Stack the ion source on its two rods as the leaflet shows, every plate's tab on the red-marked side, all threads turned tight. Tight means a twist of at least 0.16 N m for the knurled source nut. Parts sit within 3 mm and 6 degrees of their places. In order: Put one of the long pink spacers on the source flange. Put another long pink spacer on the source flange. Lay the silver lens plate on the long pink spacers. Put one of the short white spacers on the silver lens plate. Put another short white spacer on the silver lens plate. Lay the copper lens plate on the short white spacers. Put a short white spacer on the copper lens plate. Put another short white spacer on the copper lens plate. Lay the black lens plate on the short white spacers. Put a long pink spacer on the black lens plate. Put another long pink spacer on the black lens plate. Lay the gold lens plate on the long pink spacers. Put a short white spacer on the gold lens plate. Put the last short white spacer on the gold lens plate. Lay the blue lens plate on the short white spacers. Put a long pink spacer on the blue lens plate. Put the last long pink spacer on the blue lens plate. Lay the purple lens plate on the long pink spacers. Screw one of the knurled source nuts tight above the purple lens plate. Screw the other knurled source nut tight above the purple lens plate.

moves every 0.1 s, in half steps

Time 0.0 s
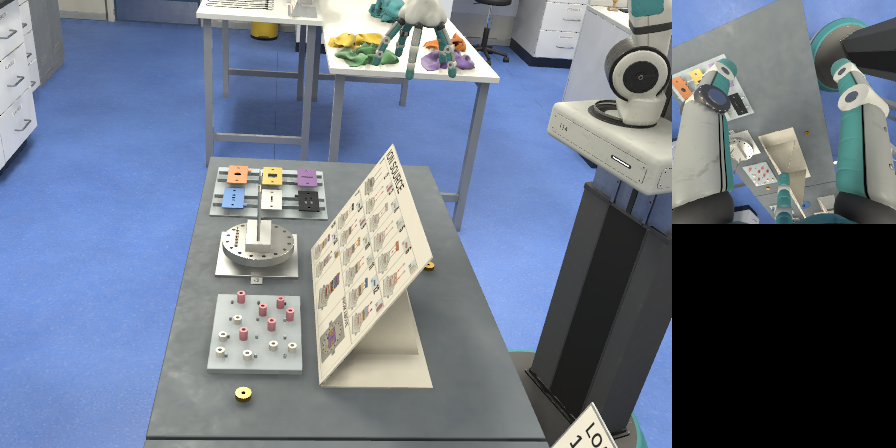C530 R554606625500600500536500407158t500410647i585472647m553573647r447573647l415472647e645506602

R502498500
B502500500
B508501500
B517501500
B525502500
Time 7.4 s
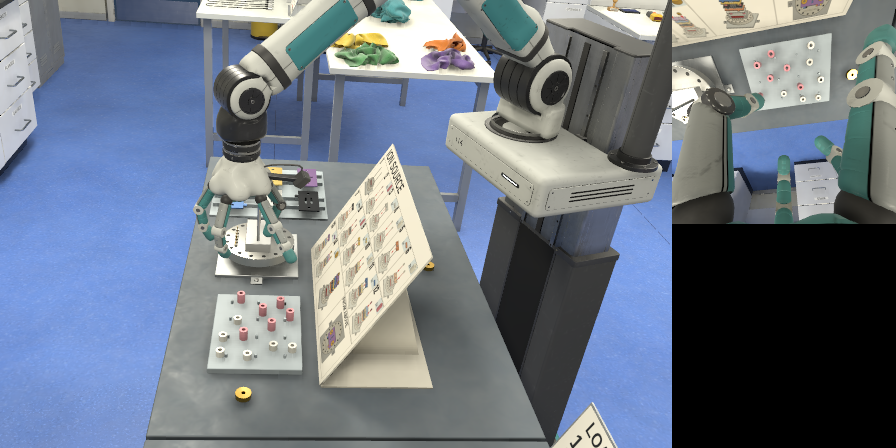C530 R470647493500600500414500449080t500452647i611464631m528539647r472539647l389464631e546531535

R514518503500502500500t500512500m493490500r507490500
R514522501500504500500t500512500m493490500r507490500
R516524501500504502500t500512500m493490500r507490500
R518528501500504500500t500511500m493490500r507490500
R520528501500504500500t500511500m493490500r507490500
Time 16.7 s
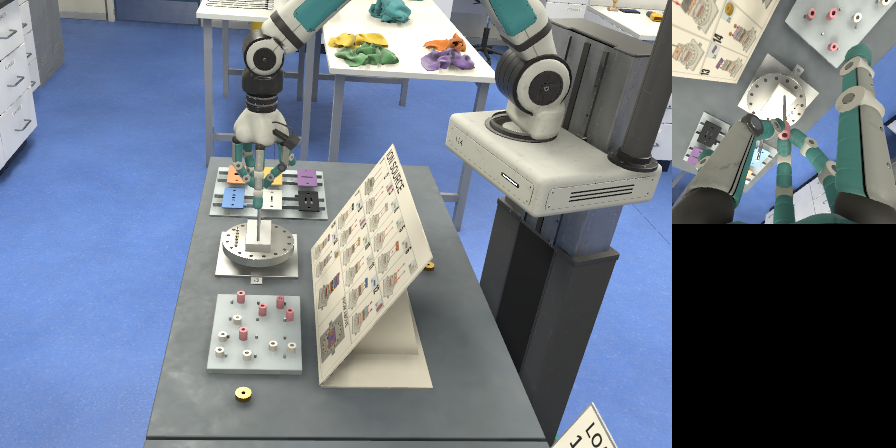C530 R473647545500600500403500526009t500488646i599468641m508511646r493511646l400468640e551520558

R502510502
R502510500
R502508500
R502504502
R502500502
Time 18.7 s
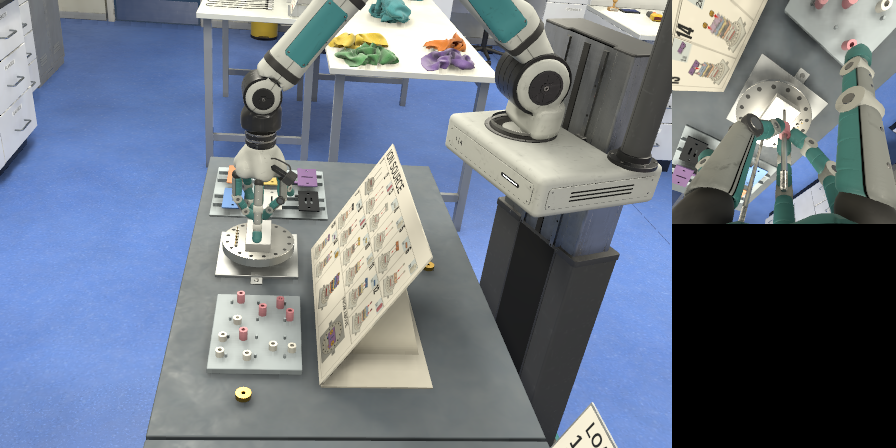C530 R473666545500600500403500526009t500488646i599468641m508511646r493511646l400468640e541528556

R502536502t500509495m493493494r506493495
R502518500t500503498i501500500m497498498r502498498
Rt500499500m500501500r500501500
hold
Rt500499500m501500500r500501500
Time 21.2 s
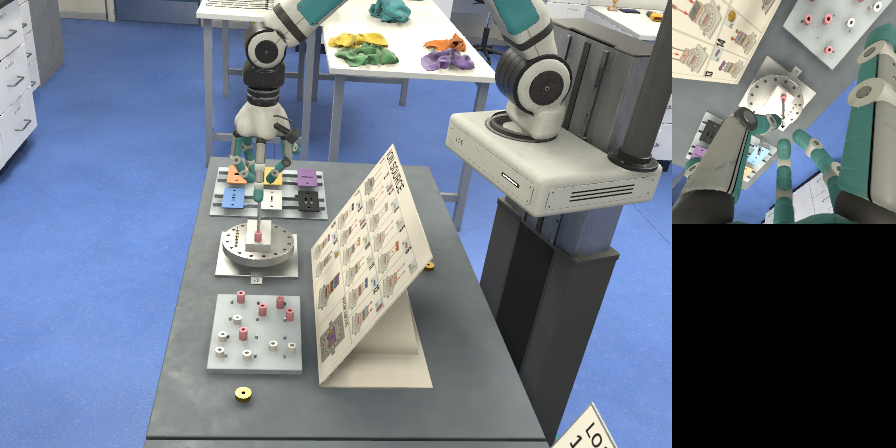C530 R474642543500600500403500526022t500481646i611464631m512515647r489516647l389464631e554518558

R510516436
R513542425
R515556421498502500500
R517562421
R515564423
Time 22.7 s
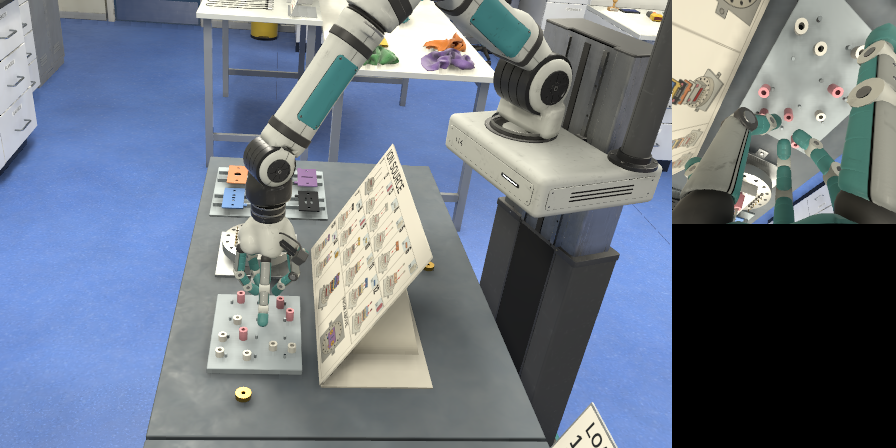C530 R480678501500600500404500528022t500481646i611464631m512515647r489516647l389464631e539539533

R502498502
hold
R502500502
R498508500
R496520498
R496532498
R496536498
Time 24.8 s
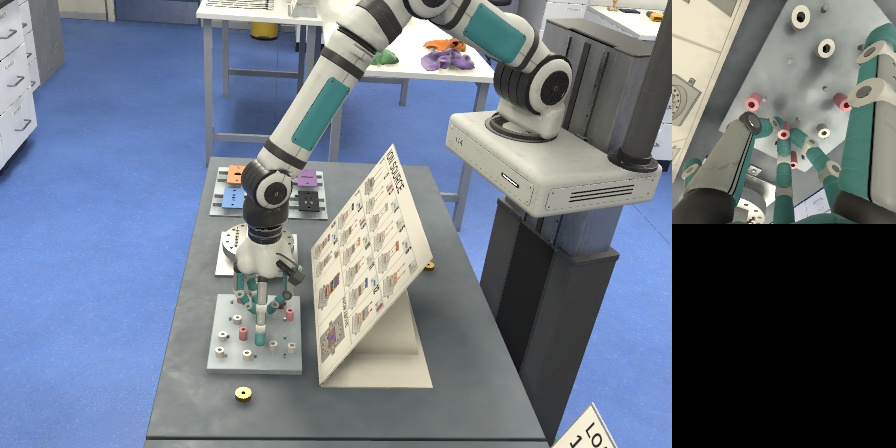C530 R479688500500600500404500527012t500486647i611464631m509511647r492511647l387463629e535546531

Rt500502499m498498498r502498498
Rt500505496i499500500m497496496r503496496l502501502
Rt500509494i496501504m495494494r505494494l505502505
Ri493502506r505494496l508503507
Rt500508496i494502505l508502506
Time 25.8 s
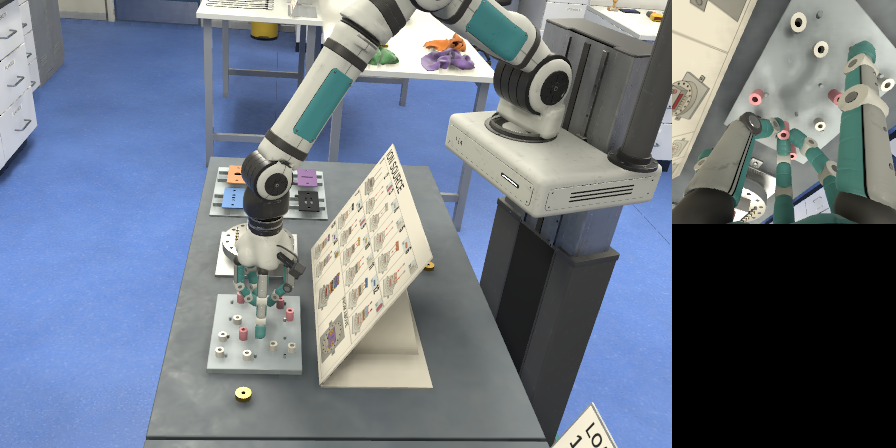C530 R479682500500600500404500526010t500487646i601467640m508510646r492510647l402468641e538542532

R498408526500488500500i499500501l504501502
R497408542500480500500
R496412558500476500500m496494496r505494496l504501502
R494418568500476498500l504501502
R493426576502476498500
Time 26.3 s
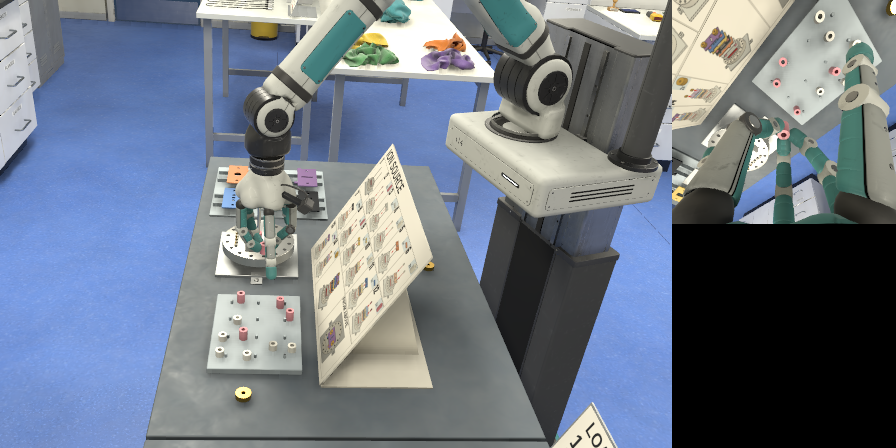C530 R478659512500600499400500509010t500487646i599468640m508510646r492510647l407469643e547527543

R491432580502474500500
R491438584500474500500l502501501
R493442590500476498500
R492448594502476498500
R492454594502476500500
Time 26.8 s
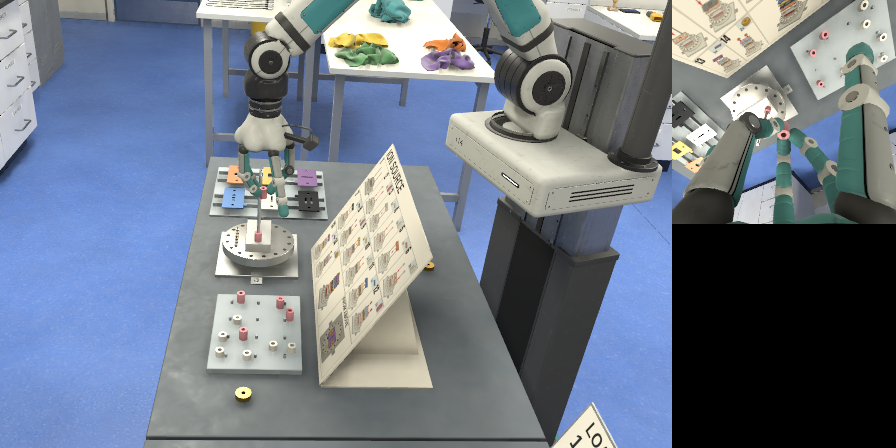C530 R475643535500600500401500485010t500487646i599468640m508510646r492510647l410471645e554518555

R490462596500476500500
R490468600500476500500
R490482596502478500500
R493500582502484500500
R496518558502492500500
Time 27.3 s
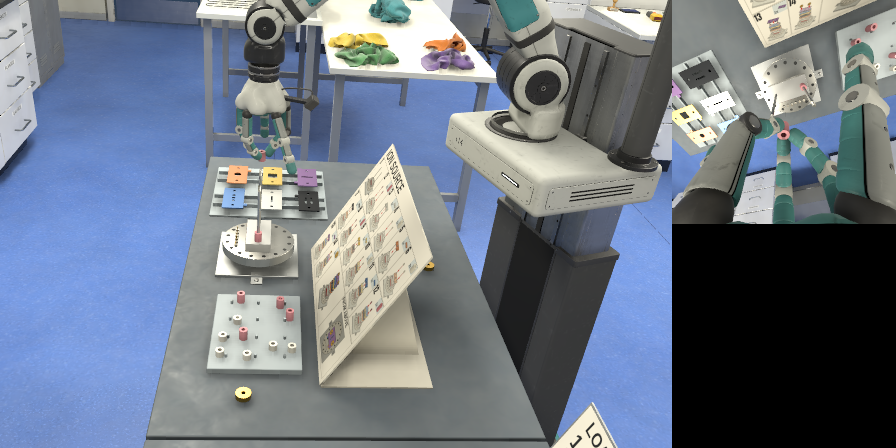C530 R472637559500600500406500466010t500487646i599468640m508510646r492510647l410471645e556516564

R498528530
R501526510
R502514502500500500500
R502504500
hold
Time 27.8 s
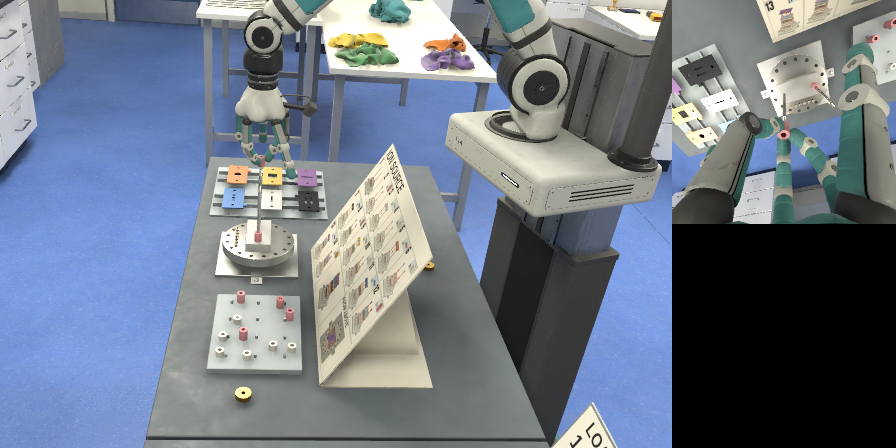C530 R472642563500600500407500464010t500487646i599468640m508510646r492510647l410471645e553518565

hold
hold
R502500500t500511494m494491494r508492493
R502502500t500512493m493490493r509491492
R502506500
R502508500m492491493r508491493l501500500
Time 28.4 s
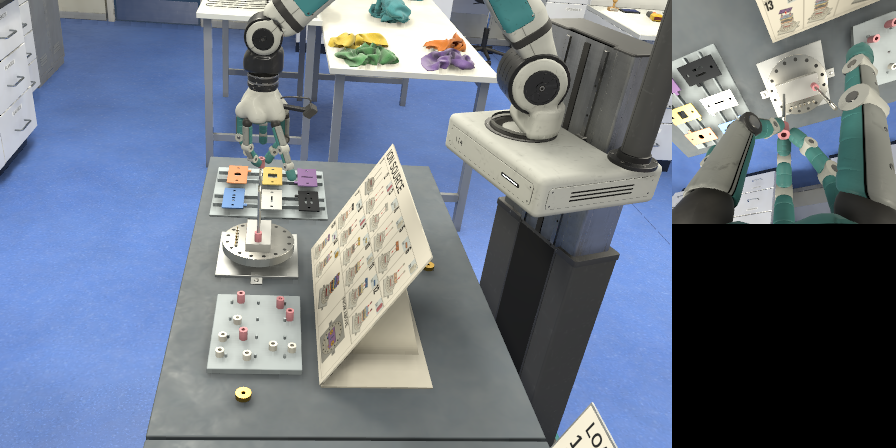C530 R472643563500600500407500464009t500487646i599468640m508509646r493510646l410471645e553518565

R502510500r507491494
R502510502
R502510502
R502508502
R502508500
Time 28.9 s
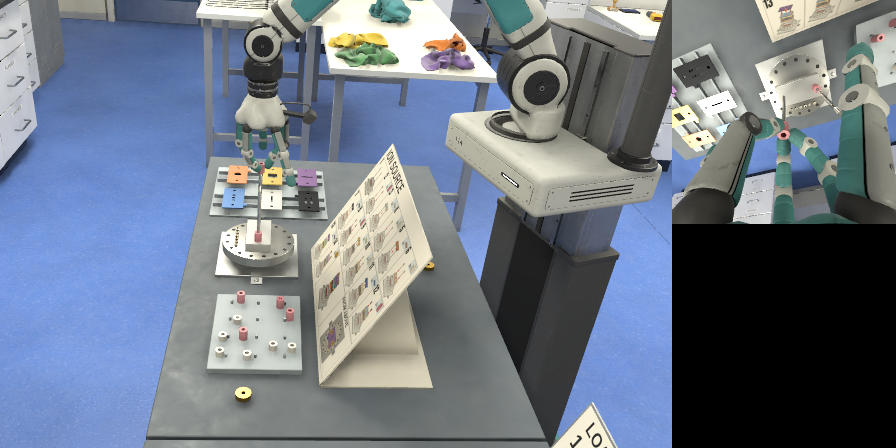C530 R472646563500600500407500464009t500487646i599468640m508510646r492510646l411471645e551519565

R502510500
R502510500
R502510502
R502508502
hold
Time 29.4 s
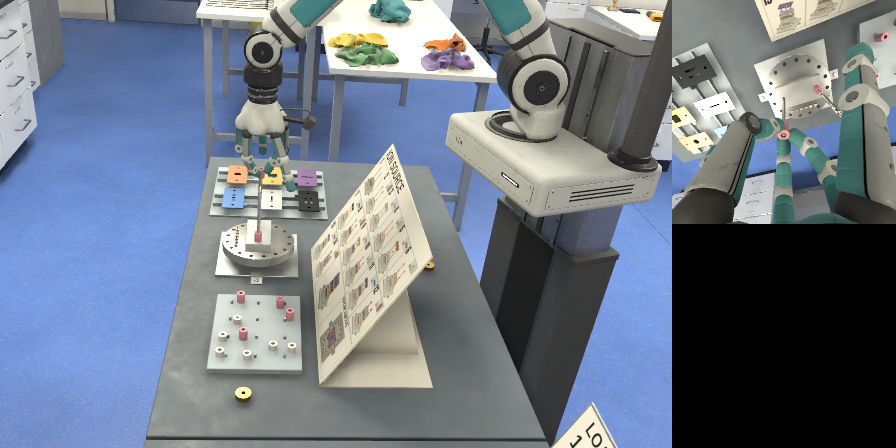C530 R472649563500600500407500464009t500487646i599468640m508510646r492510646l411471645e550520565

hold
hold
R502516500
R502534500
R502550502
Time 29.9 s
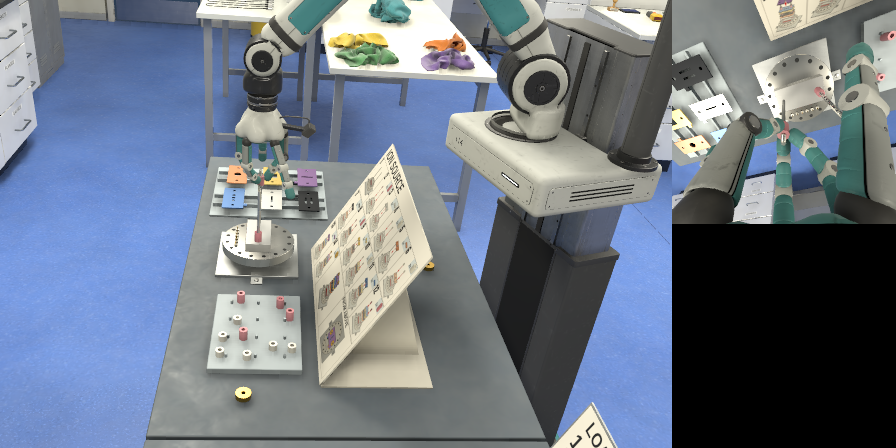C530 R472653563500600500407500465009t500487646i599468640m507510646r492510646l411471645e548522565

R502558502
R502562502
R502560500
R502548500
R502536500t500509495m495493496r507494495
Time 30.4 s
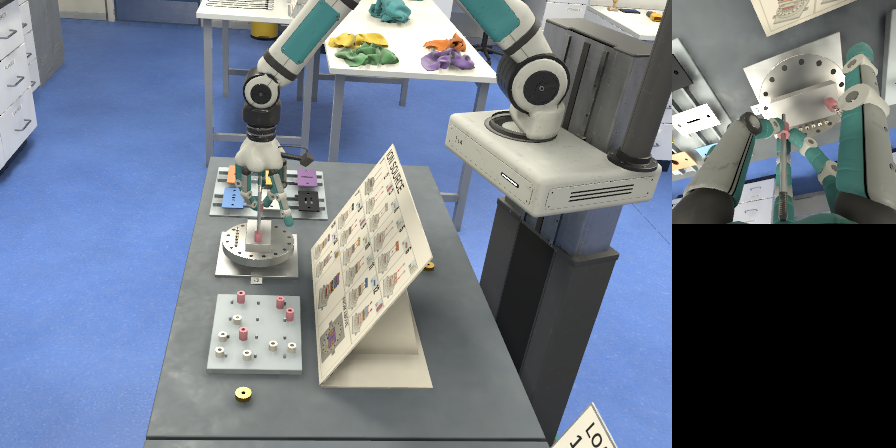C530 R472669563500600500407500465009t500487646i599468640m507510646r492510646l411471645e539529565

R502520502t500503499m498498499r502498499
Rt500499500m500501500r499500500
Rr499500500
Rt500499499m500501499r500501499
R502498500m501500499r500501499
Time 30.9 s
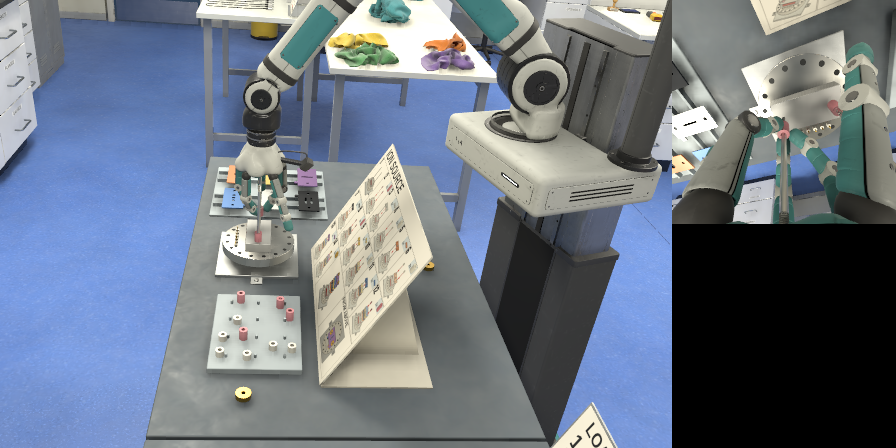C530 R472671563500600500407500465013t500485646i599468640m508511646r491511646l411471645e538531565

Rt500497500m502502500r499503500
Rt500496500m503503500r498504500
Rt500497500i501500499m502503500r498503500l498500499
Ri507498495r498502500l488496494
Rt500499501i508498494m501502501l487496492
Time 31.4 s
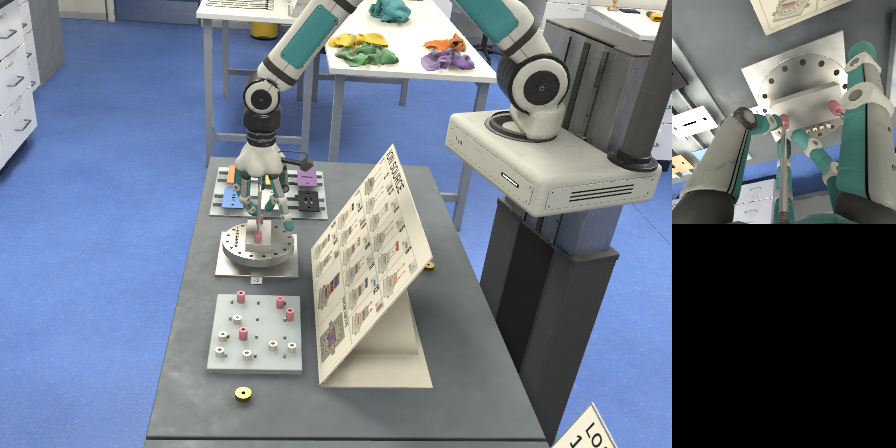C530 R472671563500600500407500464020t500482646i603467638m511514646r489515646l405469642e538531565

Ri508497493r499501501l487496492
Ri505498496l488496491
Rm500501500l490497492
Ri505499496l492497493
R502494500
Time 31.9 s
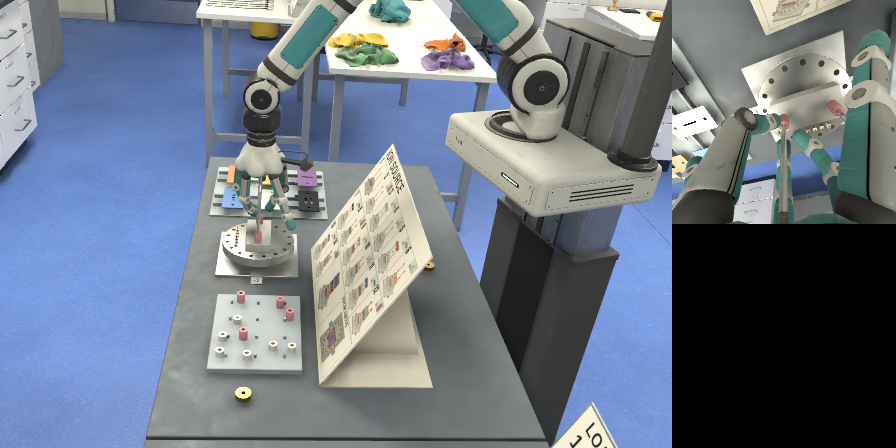C530 R472671563500600500407500465023t500481647i609465633m511516647r488516647l389464631e538531565

R502478500i504499497
R502456500i504499496
R502426502i503499497l499500499
R502406502i503499497
R502400502
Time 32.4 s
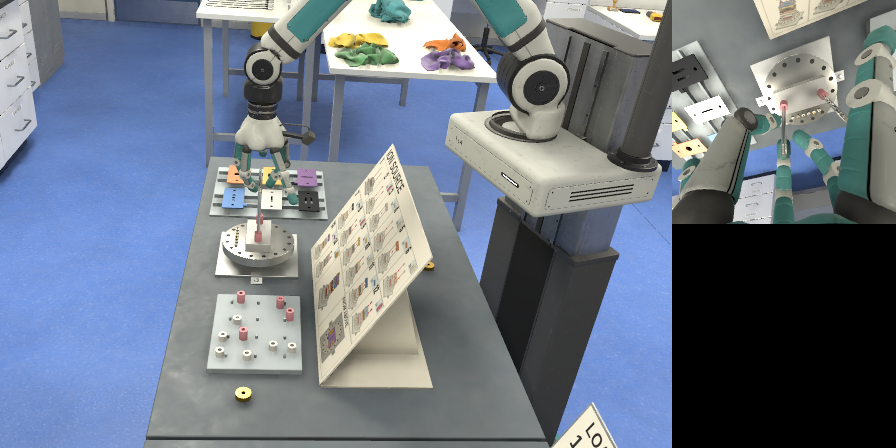C530 R472654563500600500407500465023t500481647i611464631m511516647r488515647l388463629e546523565

R502406502t500498500m501501500r499501500
R503430512t500495500i503499497m503504500r497504500
R504460528500502500500t500492500m505507500r495507500
R505496554500508500500t500490500m506509500r494509500
R503522576500514500500t500489500m507510500r493510500
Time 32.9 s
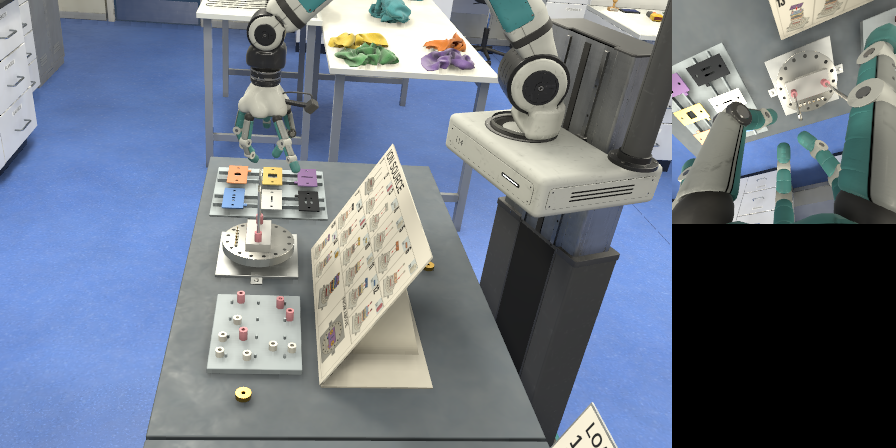C530 R472643571500600500405500468040t500472647i612464630m516523646r483522647l387463629e554518568

R507544589500516500500t500491500m506508500r495508500
R507556591500518500500
R507564589500518500500
R507566585500518500500r499501500
R507568583502518500500
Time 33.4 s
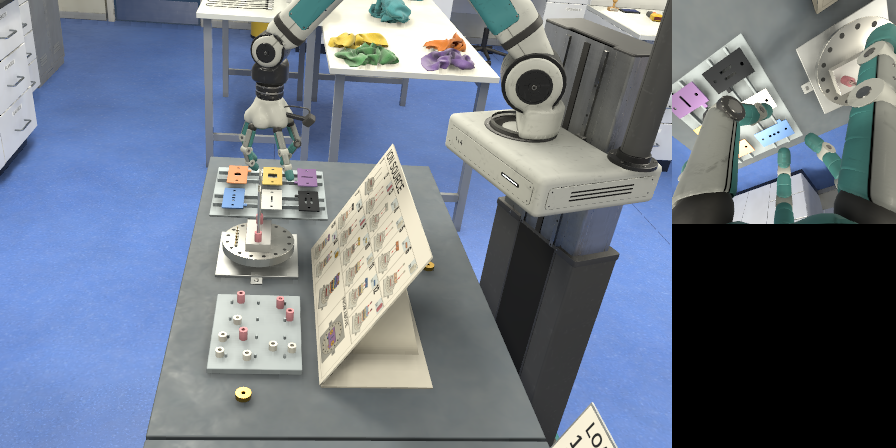C530 R473659595500600499401500484055t500464647i612464630m521529646r479529647l387463629e546525578

R507570581502518500500
R507570575502516500500
R508568567502514502500
R505556544
R503540522500504500500
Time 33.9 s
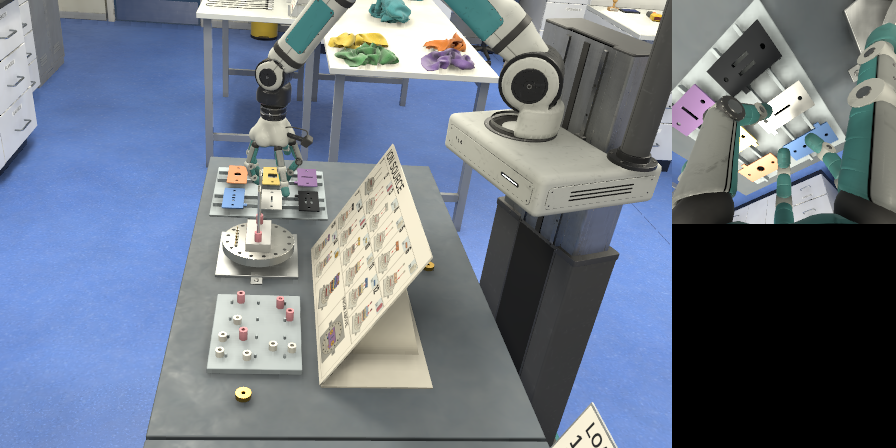C530 R474677611500600500400500496056t500464647i612464630m521529646r479529647l387463629e537536589

R502522506
R502508502
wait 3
R502498498
hold
R502498498
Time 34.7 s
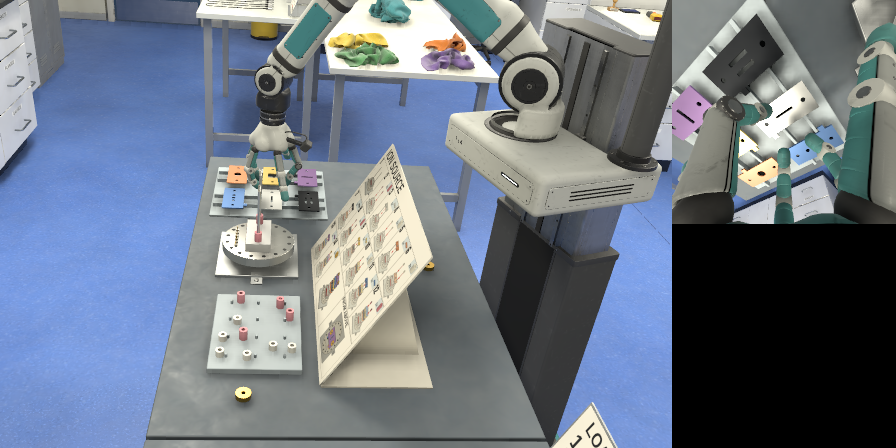C530 R474679612500600500400500496056t500464647i612464630m521529646r479529647l387463629e536538590

R504498496
hold
R502498498
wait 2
R500510498500498502500
R500522498
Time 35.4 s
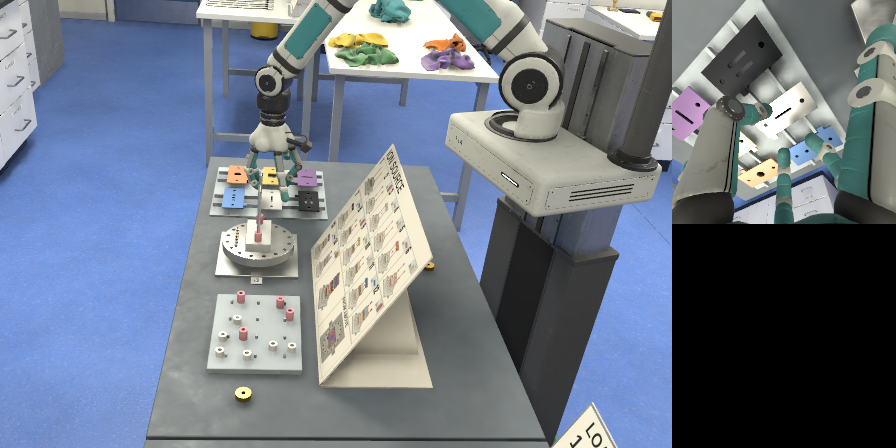C530 R474680611500600500400500496056t500464647i612464630m521529646r479529647l387463629e535538590

R500532498500498500500
R500534498
R502532498
R502522500
R502510500
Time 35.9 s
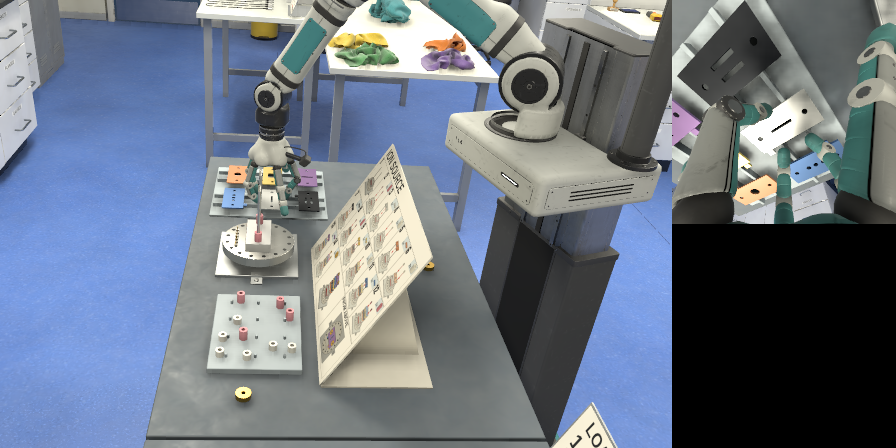C530 R474689611500600500400500495056t500464647i612464630m521529646r479529647l387463629e532544591

hold
hold
Rt500502500i501499499m499499500r501498500
Rt500505500m497496500r503496500
Rt500505500r503496500
Rt500505500m497496500r503496500
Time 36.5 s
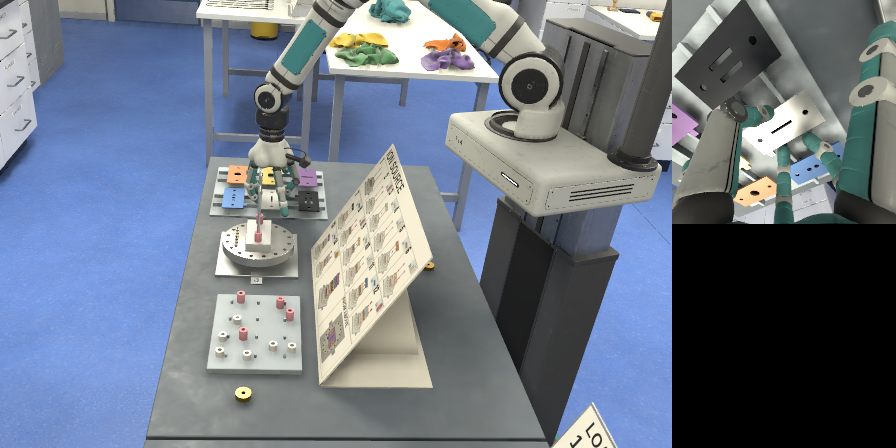C530 R474689611500600500400500495048t500468647i613463629m519526647r481526647l387463629e532544591

Rt500505500m497496500r503496500
Rt500505500m497496500r503496500
Rt500506500m497496500r502497500
Rt500501500m500499500r501498499
Rt500507497i499501501m497495497r504494497l502501502
Rt500513493i496501504m494490494r507489494l504501504
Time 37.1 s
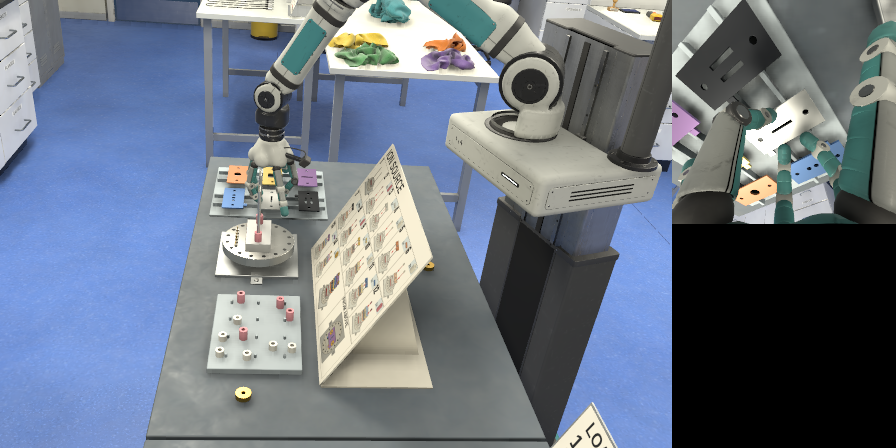C530 R474689611500600500400500495042t500472647i612464630m517524647r483524647l388464629e532544591

Rt500517491i493502506m491487493r510486492l506502505
Ri494502505l506502505
Ri494502505l506502505
R502502500i494502505l506502505
Ri494502505l506502504
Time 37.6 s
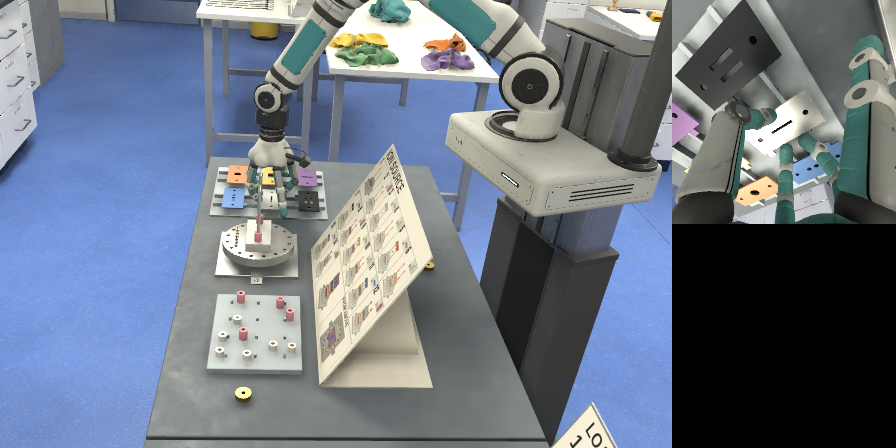C530 R474689611500600500400500495040t500472647i604466637m514524646r486524647l396466637e532544591

Ri494502504l506502504
Ri497501502l506502504
Rl507502504
Ri497501502l507502504
Rl507502504
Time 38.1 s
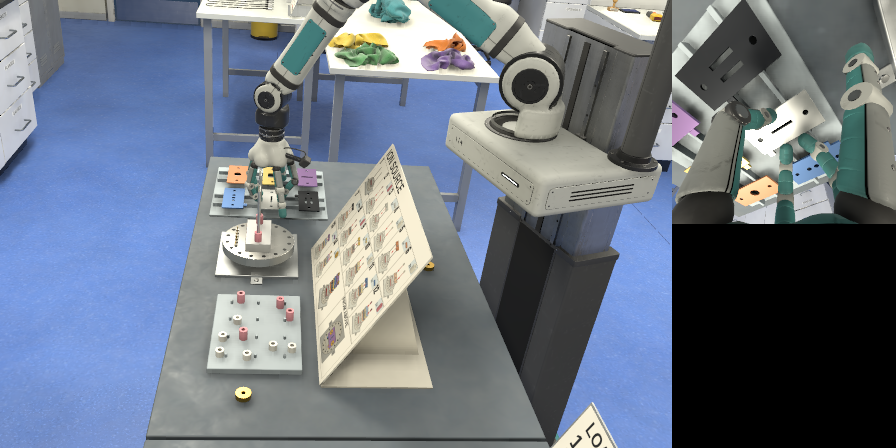C530 R474689611500600500400500495040t500472647i598468641m514524646r486524646l406469643e531544591

Rl506502503
R502498498
R502480498
R502456498
R502424496
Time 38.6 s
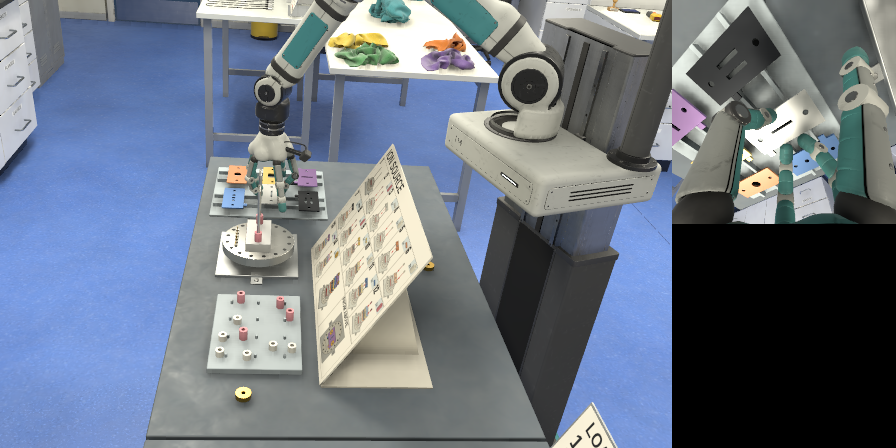C530 R474683610500600500400500495040t500472647i596469642m513524646r486524646l411471645e533541590

R501402488
R500394472
R499396458
R499404444
R498412432
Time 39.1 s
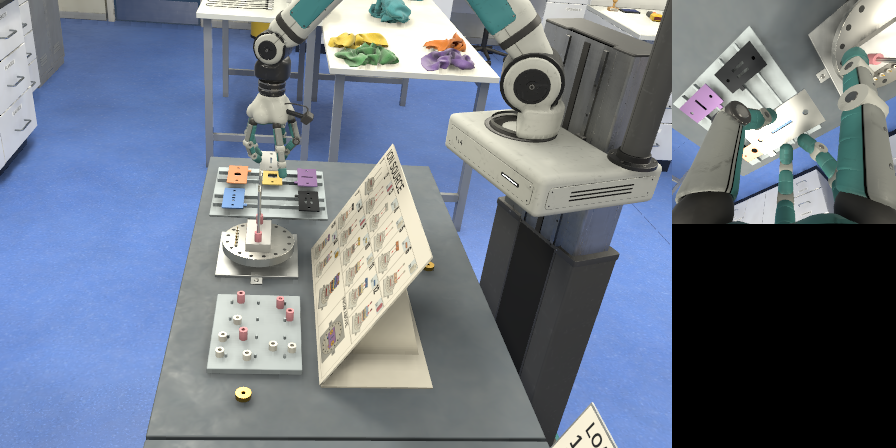C530 R474657600500600500400500495040t500472647i596469642m513524646r486524646l411471645e545526582

R497424422
R495432414
R496442406
R496450402
R496460398500498500500
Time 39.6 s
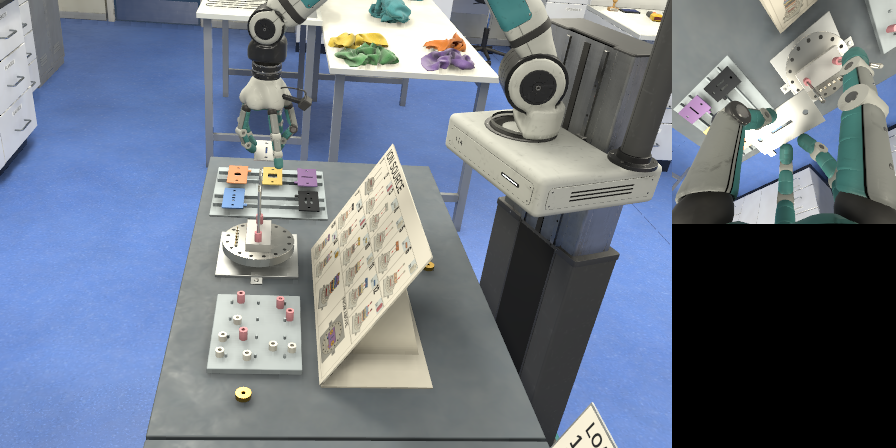C530 R472641575500600500400500495040t500472647i596469642m513524646r486524646l411471645e554518571

R496472398
R496488402
R497502416
R499518446
R499526476
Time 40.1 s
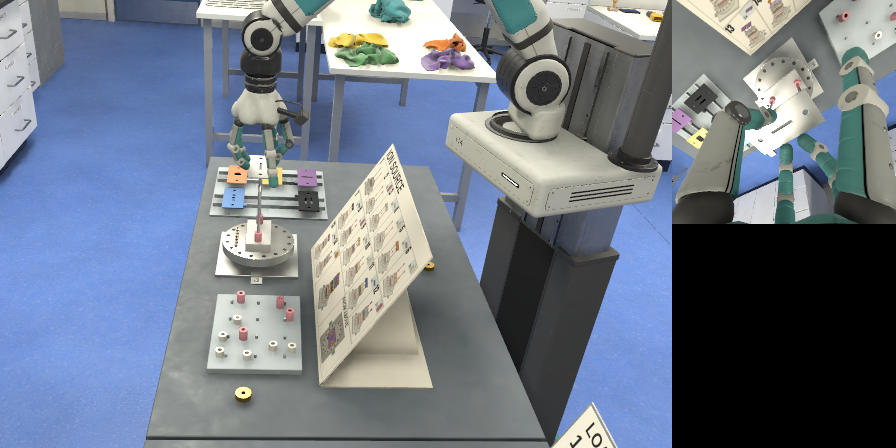C530 R471641554500600501400500494040t500472647i596469642m513524646r486524646l411471645e554518562

R500518494
R502508502
hold
hold
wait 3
R502498504
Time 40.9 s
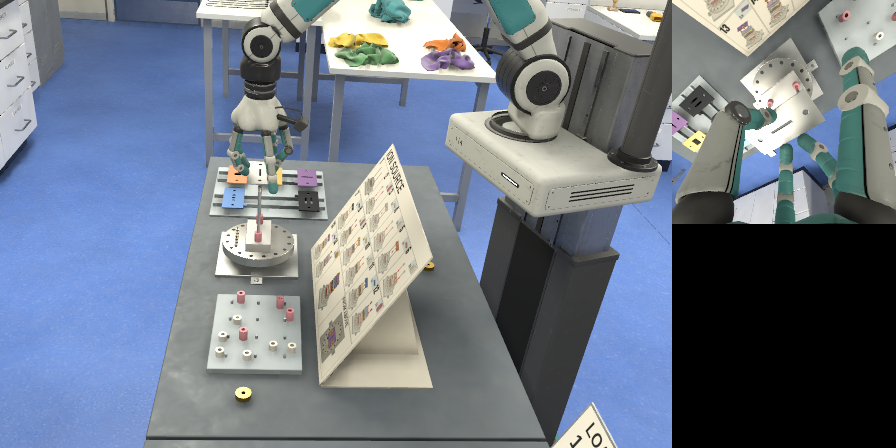C530 R471643554500600500400500494040t500472647i596469642m513524646r486524646l411471645e552519562

hold
hold
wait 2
R502502500
R502506500500502500500
R502508500
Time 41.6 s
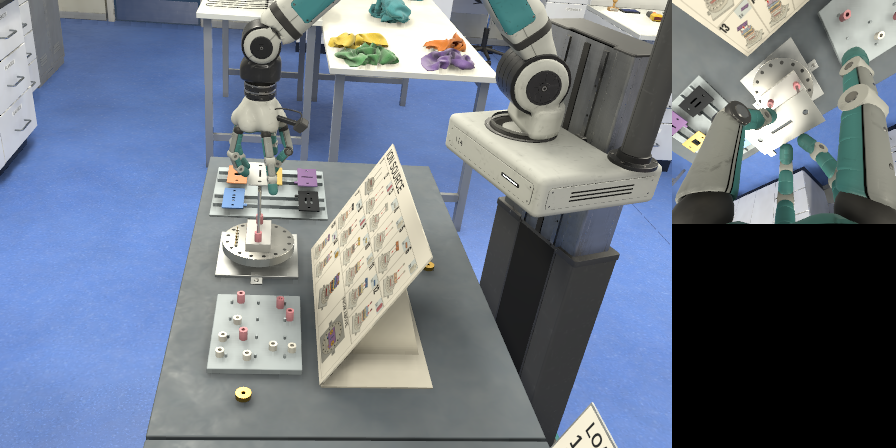C530 R471644554500600500400500495040t500472647i596469642m513524646r486524646l411471645e552519562

R502508500
R502508502
R502506502
R502504502
hold
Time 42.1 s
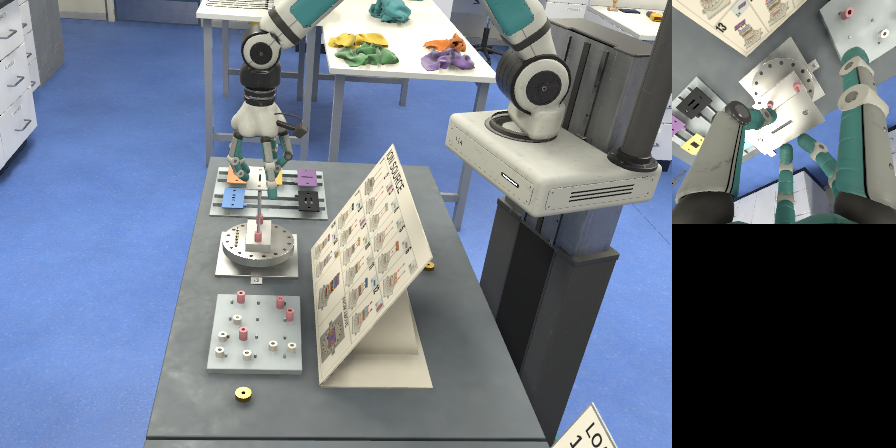C530 R471647554500600500400500495040t500472647i596469642m513524646r486524646l411471645e550520562

hold
hold
R502502500
R502506500
R502510500
R502510502
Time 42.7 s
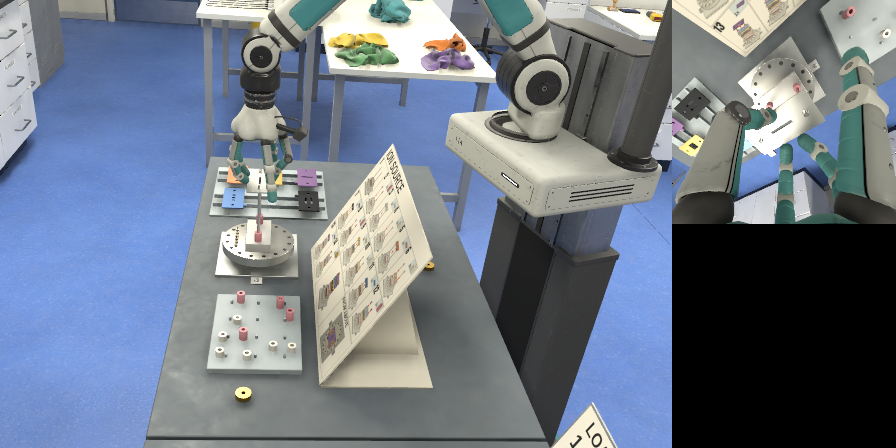C530 R471648554500600500400500495040t500472647i596469642m513524646r486524646l411471645e550521561

R500506502
R498500502
hold
R502498504
R504498502
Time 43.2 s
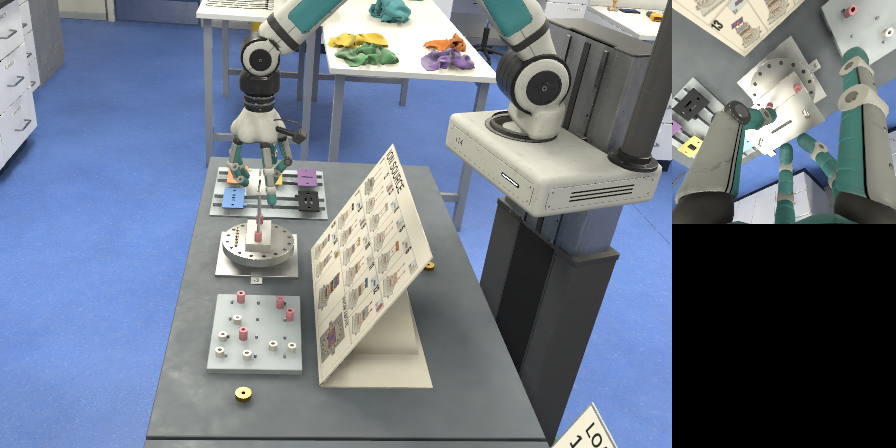C530 R471649554500600500400500495039t500472647i596469642m513524646r486524646l411471645e549521562

R506498500
hold
R502498498
R500500500
R500502502
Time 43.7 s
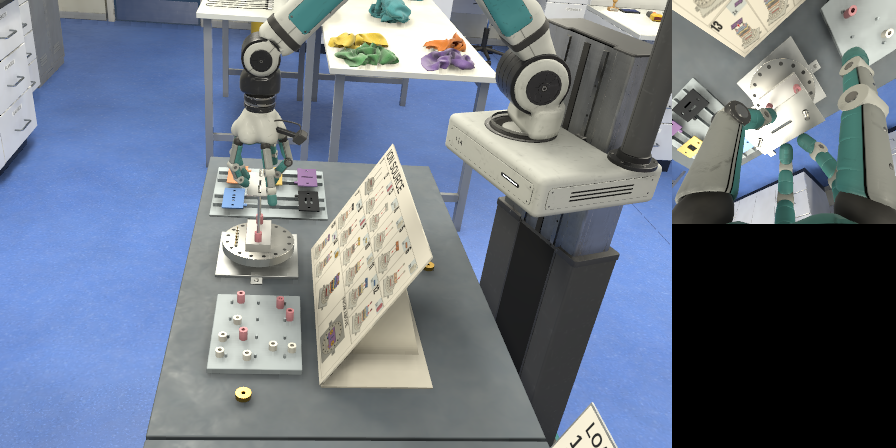C530 R471650554500600500400500495039t500472647i596469642m513524646r486524646l411471645e549521561

hold
R502500502
hold
hold
R502512502
R502528502
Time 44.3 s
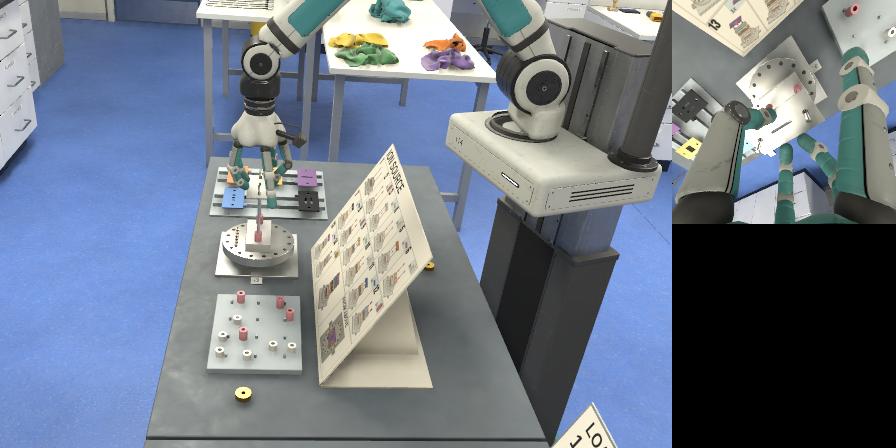C530 R471652554500600500400500495039t500472647i596469642m513524646r486524646l411471645e548522561

R502536500
R502538500
R502540500
R502540502
R502538502
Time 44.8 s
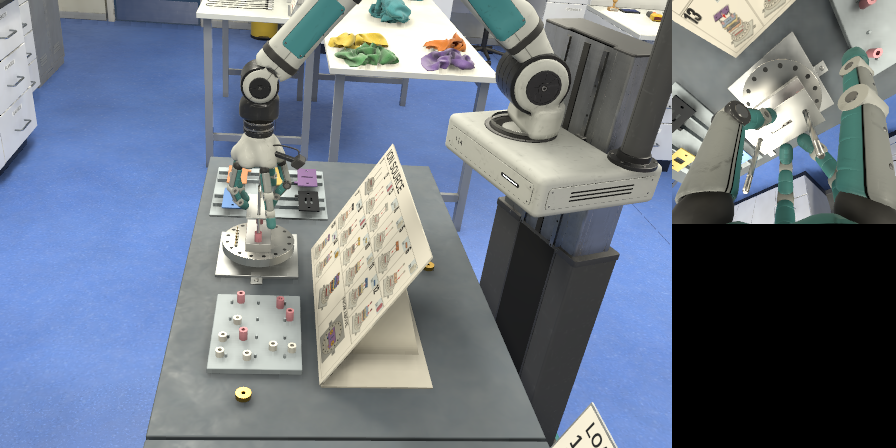C530 R471664554500600500400500495039t500472647i596469642m513524646r486524646l411471645e542527561

R502538502
R502534502
R502530500t500517492
R502516500t500511494i505499497m498492496r503491495l494498497
Rt500500498i508498494m504500499r497499499l484495491
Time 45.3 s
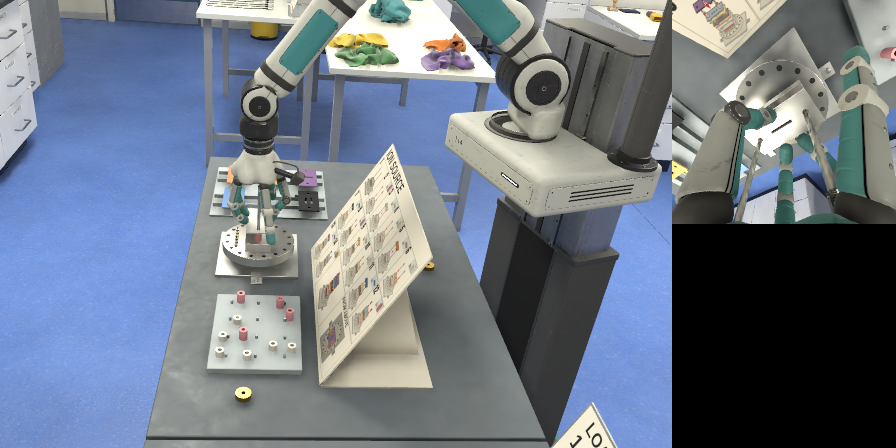C530 R471671554500600500400500495039t500472647i597468642m513524646r486524646l410471645e538531560

Rt500493500i514495489m508505500r493505500l481494488
Rt500491500i511496491m509507501r492506501l487496491
Rt500492501i511496491r492507501l490497492
Rm503503501r497503501l493498494
Rr499501500
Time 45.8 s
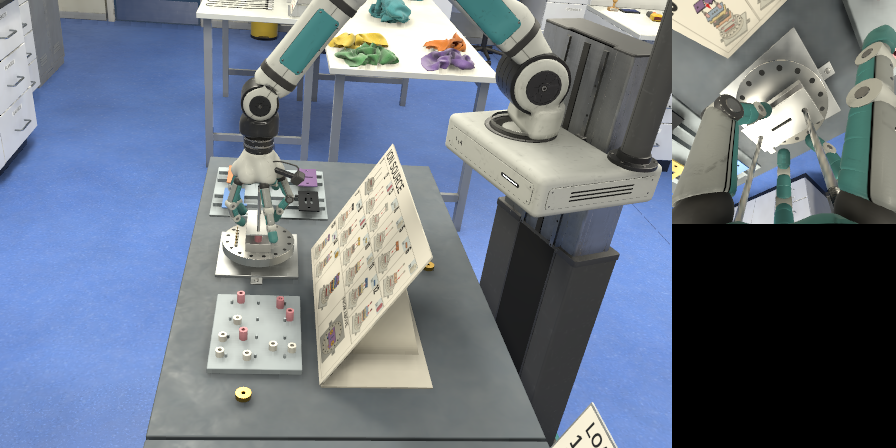C530 R471671554500600500400500495058t500463646i611464631m522530647r478530647l389464631e538531560

Ri503499497
Rt500501500
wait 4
R500478502t500503500i502500498m498497500r502497500
R500456502t500507500m496494500r504495500
R502428502t500510500m494492500r506492500
